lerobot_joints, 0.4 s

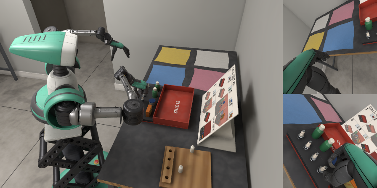R joints 91 19 -89 110 42 -97 94, 473 38 80, 7 -3 -100, 99 -11 7, 14, tips 15 26 124, 15 68 125, 7 43 74, -10 40 66, -22 39 59. L joints 53 108 -34 130 89 -59 33, 420 357 190, -1 0 -100, -100 1 1, 96, tips 15 12 123, 21 -106 124, 4 -106 125, -13 -107 122, -28 -104 102. Torso joints 233. Base. Camera 174 -1024 975, 21 75 -63, 95 -31 -5
{"right_j1.pos": 90.7, "right_j2.pos": 19.0, "right_j3.pos": -89.1, "right_j4.pos": 110.4, "right_j5.pos": 42.4, "right_j6.pos": -96.8, "right_j7.pos": 94.1, "right_grip.pos": 15, "right_thumb_x.pos": 15.3, "right_thumb_y.pos": 26.5, "right_thumb_z.pos": 124.0, "right_index_x.pos": 15.4, "right_index_y.pos": 68.1, "right_index_z.pos": 125.5, "right_middle_x.pos": 6.6, "right_middle_y.pos": 43.2, "right_middle_z.pos": 73.9, "right_ring_x.pos": -9.6, "right_ring_y.pos": 40.0, "right_ring_z.pos": 65.5, "right_little_x.pos": -21.6, "right_little_y.pos": 39.0, "right_little_z.pos": 59.4, "left_j1.pos": 53.0, "left_j2.pos": 107.9, "left_j3.pos": -34.3, "left_j4.pos": 129.7, "left_j5.pos": 88.6, "left_j6.pos": -59.1, "left_j7.pos": 33.0, "left_grip.pos": 100, "left_thumb_x.pos": 15.1, "left_thumb_y.pos": 12.0, "left_thumb_z.pos": 123.1, "left_index_x.pos": 21.1, "left_index_y.pos": -105.7, "left_index_z.pos": 124.2, "left_middle_x.pos": 4.0, "left_middle_y.pos": -106.2, "left_middle_z.pos": 125.3, "left_ring_x.pos": -12.5, "left_ring_y.pos": -106.9, "left_ring_z.pos": 121.5, "left_little_x.pos": -28.1, "left_little_y.pos": -104.4, "left_little_z.pos": 102.2, "t1.pos": 233.1, "forward.pos": 0.0, "left.pos": 0.0, "turn_left.pos": 0.0}

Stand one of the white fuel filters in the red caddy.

{"right_j1.pos": 94.3, "right_j2.pos": 27.1, "right_j3.pos": -84.1, "right_j4.pos": 116.5, "right_j5.pos": 48.4, "right_j6.pos": -98.9, "right_j7.pos": 90.2, "right_grip.pos": 16, "right_thumb_x.pos": 15.3, "right_thumb_y.pos": 24.5, "right_thumb_z.pos": 124.0, "right_index_x.pos": 15.4, "right_index_y.pos": 69.4, "right_index_z.pos": 125.5, "right_middle_x.pos": 6.6, "right_middle_y.pos": 42.8, "right_middle_z.pos": 73.7, "right_ring_x.pos": -9.6, "right_ring_y.pos": 40.0, "right_ring_z.pos": 65.7, "right_little_x.pos": -21.5, "right_little_y.pos": 39.0, "right_little_z.pos": 59.5, "left_j1.pos": 52.8, "left_j2.pos": 107.7, "left_j3.pos": -34.2, "left_j4.pos": 129.8, "left_j5.pos": 88.3, "left_j6.pos": -59.3, "left_j7.pos": 33.2, "left_grip.pos": 100, "left_thumb_x.pos": 15.1, "left_thumb_y.pos": 12.0, "left_thumb_z.pos": 123.1, "left_index_x.pos": 21.1, "left_index_y.pos": -105.7, "left_index_z.pos": 124.2, "left_middle_x.pos": 4.0, "left_middle_y.pos": -106.2, "left_middle_z.pos": 125.3, "left_ring_x.pos": -12.5, "left_ring_y.pos": -106.9, "left_ring_z.pos": 121.5, "left_little_x.pos": -28.1, "left_little_y.pos": -104.4, "left_little_z.pos": 102.2, "t1.pos": 233.8, "forward.pos": 0.0, "left.pos": -0.2, "turn_left.pos": 0.0}
